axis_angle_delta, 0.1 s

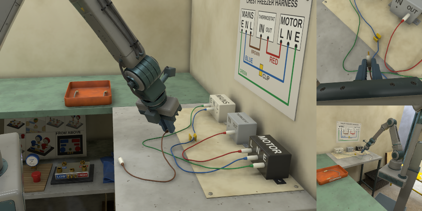R 572 -9 73, 46 31 -84, 56 -83 0, 10. Camera 206 -810 444, 36 87 -33, 92 -39 0

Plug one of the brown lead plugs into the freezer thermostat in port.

position: 3.5 1.0 -0.1; rotation: 0.00 0.00 -1.00 9.4; gripper: 0.0
